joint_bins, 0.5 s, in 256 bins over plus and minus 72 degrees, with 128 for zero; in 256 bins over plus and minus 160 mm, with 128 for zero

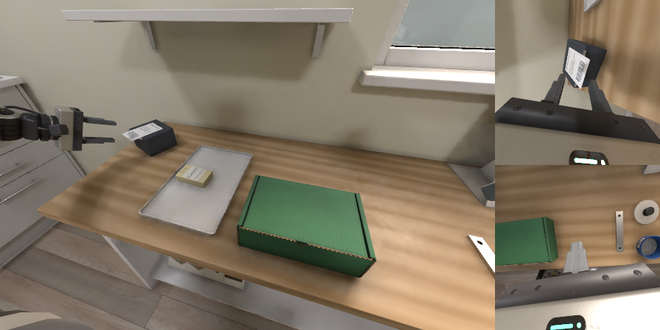R joints 94 62 -65 123 -89 99 49, 407 -229 214, 37 8 -93, 20 -98 0, 0. L joints 101 92 -114 62 -20 49 -172, 466 621 113, 84 -30 -45, -43 15 -89, 45. Torso joints 277. Base. Head 20 39. Camera 121 30 402, 73 27 -62, 35 -94 0

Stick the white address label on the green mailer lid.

128 128 128 128 128 128 128 9 123 113 129 119 122 125 136 129 128 128 128 128 128 128
